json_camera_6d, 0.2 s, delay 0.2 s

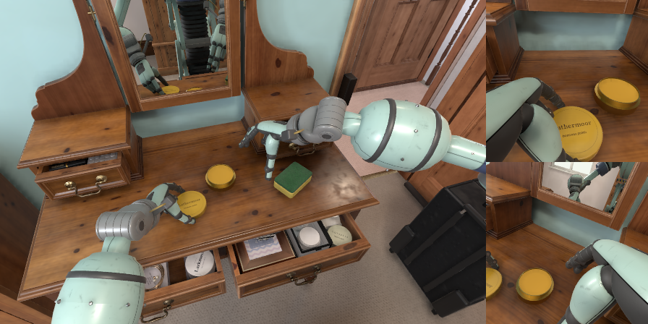R 32 -8 656, -34 72 60, -47 -69 56, 96, tips 15 -13 123, 24 104 125, 7 106 126, -10 40 66. L -143 114 679, 53 40 75, 42 64 -64, 52, tips 12 -6 125, 17 -101 123, 6 -45 62, -10 -43 56. Camera 1350, 0 -68 -73
{"right": {"position": [0.032, -0.008, 0.656], "rotation": [-0.815, 0.090, -0.573, -0.468, -0.687, 0.556], "gripper": 0.096, "thumb": [0.015, -0.013, 0.123], "index": [0.024, 0.104, 0.125], "middle": [0.007, 0.106, 0.126], "ring": [-0.010, 0.040, 0.066]}, "left": {"position": [-0.143, 0.114, 0.679], "rotation": [0.739, -0.652, -0.169, 0.419, 0.641, -0.642], "gripper": 0.052, "thumb": [0.012, -0.006, 0.125], "index": [0.017, -0.101, 0.123], "middle": [0.006, -0.045, 0.062], "ring": [-0.010, -0.043, 0.056]}}

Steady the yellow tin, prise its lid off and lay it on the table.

{"right": {"position": [0.091, -0.014, 0.640], "rotation": [-0.766, 0.358, -0.534, -0.629, -0.591, 0.505], "gripper": 0.096, "thumb": [0.015, -0.013, 0.123], "index": [0.024, 0.105, 0.124], "middle": [0.007, 0.106, 0.126], "ring": [-0.010, 0.040, 0.066]}, "left": {"position": [-0.143, 0.114, 0.679], "rotation": [0.739, -0.652, -0.169, 0.420, 0.643, -0.641], "gripper": 0.068, "thumb": [0.015, 0.010, 0.124], "index": [0.016, -0.106, 0.124], "middle": [0.006, -0.043, 0.073], "ring": [-0.010, -0.040, 0.065]}}
